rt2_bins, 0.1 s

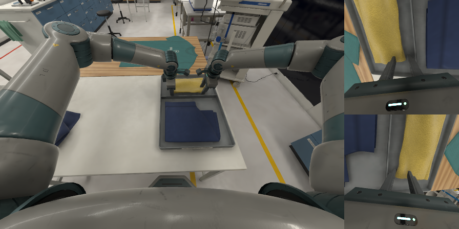R 708 -203 856, 31 6 -95, 95 3 32, 42. L 699 0 855, 31 -4 -95, -95 -2 -31, 42. Base. Head 0 54. Camera 129 -1 1383, 58 0 -82, 0 -100 0

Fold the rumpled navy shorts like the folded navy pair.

0 128 128 130 128 129 128 172 128 128 130 127 129 128 172 128 128 128 128 128
